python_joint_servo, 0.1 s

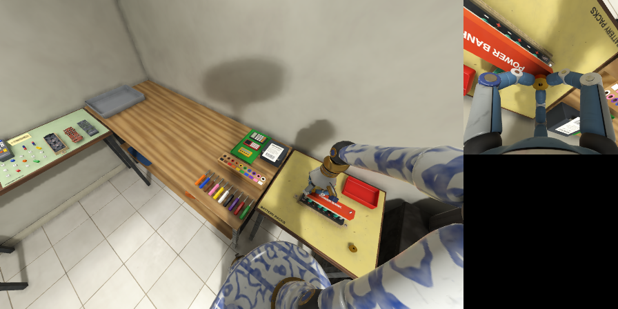R joints 20 25 41 116 -23 47 -61, 451 99 891, 0 0 -100, -9 100 0, 20, tips 0 -19 132, 16 9 132, -15 8 132. Torso joints 485. Base. Camera 2 196 1504, 51 38 -77, 59 -81 0
arm.servo_j([0.350, 0.441, 0.719, 2.016, -0.397, 0.820, -1.068])
arm.gripper.move(0.020)
arm.move_thumb(0.000, -0.019, 0.132)
arm.move_index(0.016, 0.009, 0.132)
arm.move_middle(-0.015, 0.008, 0.132)
torso.move(0.485)
base.move(0.000, 0.000, 0.000)

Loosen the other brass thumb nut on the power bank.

arm.servo_j([0.440, 0.477, 0.835, 2.021, -0.475, 0.841, -1.507])
arm.gripper.move(0.005)
arm.move_thumb(0.000, -0.010, 0.127)
arm.move_index(0.003, 0.000, 0.122)
arm.move_middle(0.000, 0.003, 0.122)
